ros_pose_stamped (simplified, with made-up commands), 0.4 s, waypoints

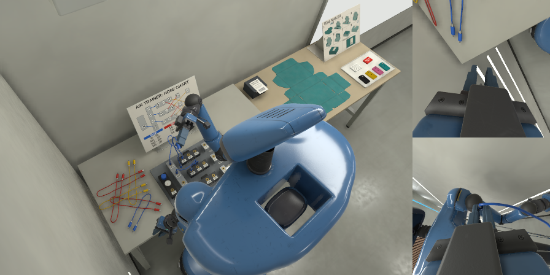R 343 81 556, -60 80 3, 35 30 -89, 11. L 240 323 91, 23 47 -85, -72 -50 -47, 22. Base. Camera -169 430 1586, 38 -37 -85, -65 -76 4
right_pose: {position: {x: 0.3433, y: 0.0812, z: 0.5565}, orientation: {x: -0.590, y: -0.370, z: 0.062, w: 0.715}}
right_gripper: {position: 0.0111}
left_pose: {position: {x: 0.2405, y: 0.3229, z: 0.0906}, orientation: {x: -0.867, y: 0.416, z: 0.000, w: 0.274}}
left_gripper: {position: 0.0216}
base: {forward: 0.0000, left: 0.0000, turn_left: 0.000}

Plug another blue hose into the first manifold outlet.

right_pose: {position: {x: 0.3255, y: 0.2403, z: 0.5435}, orientation: {x: -0.569, y: -0.376, z: 0.062, w: 0.729}}
right_gripper: {position: 0.0000}
left_pose: {position: {x: 0.2401, y: 0.3226, z: 0.0908}, orientation: {x: -0.867, y: 0.416, z: -0.001, w: 0.274}}
base: {forward: 0.0000, left: 0.0001, turn_left: 0.000}
